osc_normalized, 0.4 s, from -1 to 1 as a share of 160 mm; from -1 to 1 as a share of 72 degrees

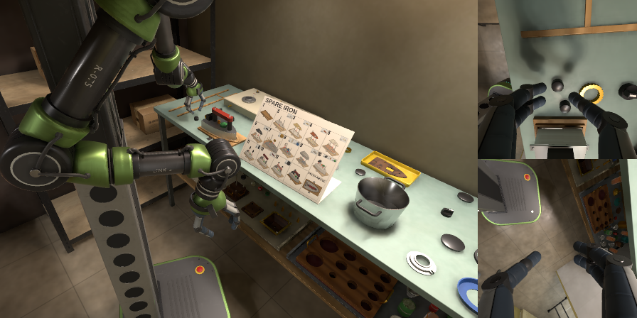R 161 -216 152, 31 1 -95, 95 4 31, 49, tips 0 -34 146, 12 32 147, -12 32 147. L 270 693 62, 0 0 -100, 94 34 0, 34, tips 0 26 145, 12 -25 146, -12 -25 147. Base. Camera 13 -731 775, 28 76 -59, 95 -31 4

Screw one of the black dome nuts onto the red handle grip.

[0.000, 0.000, 0.000, 0.000, 0.000, 0.000, 0.21, 0.000, 0.000, 0.000, 0.000, 0.000, 0.000, 0.000, 0.000, 0.000, 0.011, -0.009, -0.147, 0.006, -0.002, 0.000, 0.47, 0.000, 0.000, 0.000, 0.000, 0.000, 0.000, 0.000, 0.000, 0.000, 0.000, 0.000, 0.000]
